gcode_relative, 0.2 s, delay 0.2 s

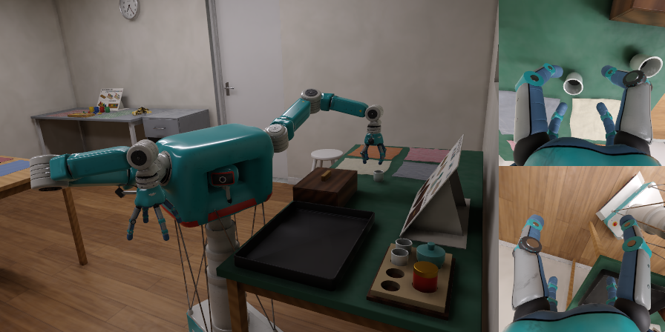R 306 -374 179, 0 0 -100, 0 100 0, 126, tips 0 -73 123, 72 0 123, 0 72 123, -72 0 123. L 232 694 113, 1 -2 -100, -27 -96 1, 76, tips 0 45 123, 44 0 123, 0 -44 123, -44 0 123. Base. Camera 1261 -696 635, -79 54 -29, 58 81 -8

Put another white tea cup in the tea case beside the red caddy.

T2 G91 G1 X0.3 Y9.8 Z-4.5 A0.0 B0.0 C0.0 S76.1
